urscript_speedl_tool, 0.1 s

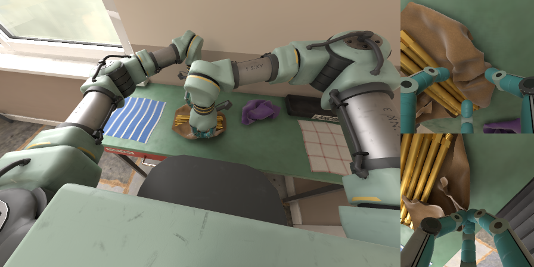R 11 424 283, 1 100 7, -6 7 -100, 0, tips 0 -7 147, 7 3 149, -2 4 148. L -4 453 482, 12 98 -16, 11 14 98, 56, tips 0 36 147, 31 -18 147, -31 -18 147. Base. Head 10 56. Camera 1248, 0 83 56, 100 0 0

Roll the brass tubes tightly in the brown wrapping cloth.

speedl(in_tool([0.000, 0.000, 0.000, 0.00, 0.00, 0.00]), a=5) # right
rq_move(161) # right
set_thumb([0.000, 0.000, 0.000]) # right
set_index([0.000, 0.000, 0.000]) # right
set_middle([0.000, 0.000, 0.000]) # right
speedl(in_tool([-0.007, 0.037, -0.021, -0.28, 0.15, -0.04]), a=5) # left
rq_move(155) # left
set_thumb([0.000, 0.000, 0.000]) # left
set_index([0.000, 0.000, 0.000]) # left
set_middle([0.000, 0.000, 0.000]) # left
set_base([0.000, 0.000, 0.00])
set_head([0.00, 0.00])
